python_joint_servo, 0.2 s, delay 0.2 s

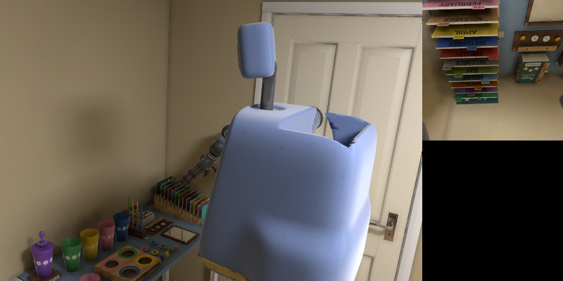R joints 89 88 -106 105 -41 -12 15, 713 -688 269, 54 2 -84, 5 100 6, 152, tips 0 -104 169, 15 105 169, -15 105 169. Torso joints 911. Base. Camera -346 992 1034, 48 -84 -26, -86 -51 6
arm.servo_j([1.546, 1.533, -1.858, 1.830, -0.707, -0.203, 0.271])
arm.gripper.move(0.152)
arm.move_thumb(0.000, -0.104, 0.169)
arm.move_index(0.015, 0.105, 0.169)
arm.move_middle(-0.015, 0.105, 0.169)
torso.move(0.911)
base.move(0.000, 0.000, 0.000)

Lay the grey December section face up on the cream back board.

arm.servo_j([1.563, 1.376, -2.017, 1.572, -0.551, -0.094, 0.234])
arm.move_thumb(0.000, -0.098, 0.173)
arm.move_index(0.015, 0.095, 0.176)
arm.move_middle(-0.015, 0.095, 0.176)
torso.move(0.907)
